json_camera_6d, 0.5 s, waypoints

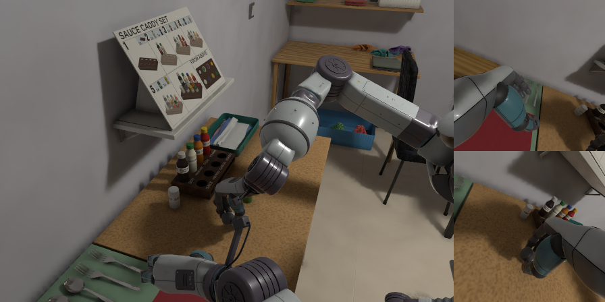R 9 197 1006, 0 83 55, -63 -43 65, 31, tips 21 30 153, 30 81 155, 6 82 154. L -99 235 718, -9 16 98, 99 -8 11, 64, tips 22 -15 153, 30 -100 155, 5 -100 154. Base. Camera 768, 0 -85 -53
{"right": {"position": [0.009, 0.197, 1.006], "rotation": [-0.780, 0.345, -0.522, -0.626, -0.431, 0.650], "gripper": 0.031, "thumb": [0.021, 0.030, 0.153], "index": [0.030, 0.081, 0.155], "middle": [0.006, 0.082, 0.154]}, "left": {"position": [-0.099, 0.235, 0.718], "rotation": [-0.096, -0.983, 0.155, 0.991, -0.080, 0.107], "gripper": 0.064, "thumb": [0.022, -0.015, 0.153], "index": [0.030, -0.100, 0.155], "middle": [0.005, -0.100, 0.154]}, "base": [0.000, 0.000, 0.000]}

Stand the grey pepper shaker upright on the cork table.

{"right": {"position": [-0.003, 0.184, 1.010], "rotation": [-0.807, 0.085, -0.585, -0.551, -0.467, 0.692], "gripper": 0.016, "thumb": [0.022, 0.039, 0.152], "index": [0.030, 0.076, 0.154], "middle": [0.006, 0.079, 0.153]}, "left": {"position": [-0.099, 0.235, 0.718], "rotation": [-0.096, -0.983, 0.155, 0.991, -0.080, 0.107], "gripper": 0.064, "thumb": [0.022, -0.015, 0.153], "index": [0.030, -0.100, 0.155], "middle": [0.005, -0.100, 0.154]}, "base": [0.000, 0.000, 0.000]}
